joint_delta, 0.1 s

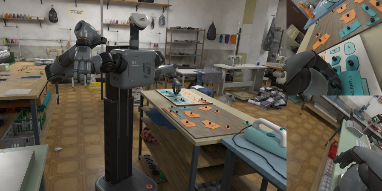R joints -37 69 73 139 77 -103 49, 331 -490 399, 0 0 -100, 82 -57 0, 96, tips 17 -13 122, 29 106 123, 6 107 125, -18 107 121. L joints -53 16 77 97 93 -93 -77, -65 625 69, 1 -1 -100, -100 7 -1, 3, tips 17 -35 123, 24 -56 125, 6 -53 124, -14 -43 56. Torso joints 710. Base. Camera 1131 -904 583, -70 65 -28, 67 74 4

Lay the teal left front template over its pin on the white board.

R500500499499499501499500 L502510490472498489453497t500490497i500506498m500505498r500500500 B500500500
